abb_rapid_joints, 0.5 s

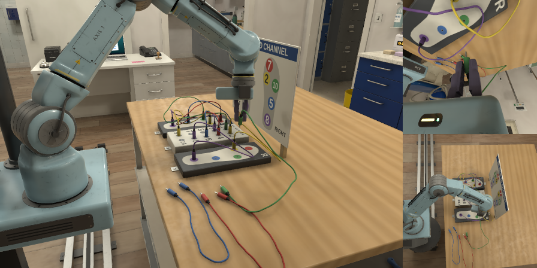R joints -27 37 -33 95 -9 66 84, 578 7 163, -7 -20 -98, 95 -32 0, 10. Torso joints 516. Base. Camera 204 -741 480, 29 87 -41, 95 -32 0
MoveAbsJ [-26.6,37.5,-32.7,95.0,-8.8,66.2,84.2], vmax, fine, tool0;
g_MoveTo 10.2;
Set_torso [515.8];
Set_base [0.0,0.0,0.0];

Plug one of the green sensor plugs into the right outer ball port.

MoveAbsJ [-34.5,52.6,-38.8,88.3,-17.0,74.0,96.8], vmax, fine, tool0;
g_MoveTo 0.0;
Set_base [0.0,-0.1,0.0];
